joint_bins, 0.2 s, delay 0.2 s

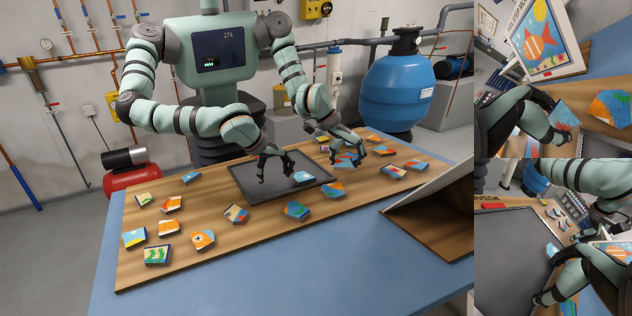R joints 62 29 -59 75 108 -71 -28, 494 -1 67, 1 0 -100, -5 100 0, 63, tips 13 1 105, 18 77 105, 3 77 105. L joints 34 10 -18 93 30 -131 116, 528 202 67, 1 0 -100, -63 -77 -1, 43, tips 13 -8 105, 18 -64 105, 3 -62 105. Torso joints 280. Base. Camera 999 -242 434, -85 24 -48, 33 94 -10

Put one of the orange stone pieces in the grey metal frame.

117 152 138 131 144 121 112 201 128 128 128 128 128 128 128 128 128 134 139 102 138 140 161 89 88 128 128 128 128 128 128 128 128 128 128 128 128 128
